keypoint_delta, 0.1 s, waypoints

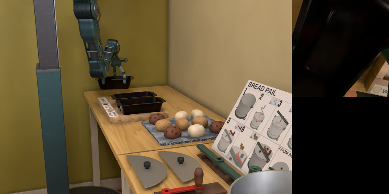R -206 428 2146, 0 100 0, 4 0 -100, 144, tips 0 -89 150, 65 38 154, -66 38 153. Base. Camera 529, 0 24 97, 100 1 0

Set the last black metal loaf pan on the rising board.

R500471500501500484498500515t500517506i495493502m506494502 B501500500
